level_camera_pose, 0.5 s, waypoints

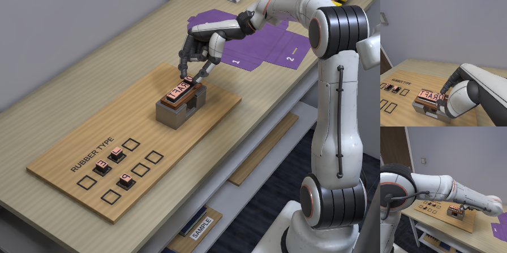R 46 982 1304, -36 80 -48, -82 -2 58, 8, tips 23 46 176, 22 86 178, 9 64 89, -15 61 80, -31 59 73. Base. Camera 1106, 3 67 74, 100 -4 0
R512745576464580452418498558008t500500500i500500500m500500500r500500500l500500500 B500500500

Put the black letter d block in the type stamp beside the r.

R511748575464580452418498558000t503517495i503482495m500499500l501500500
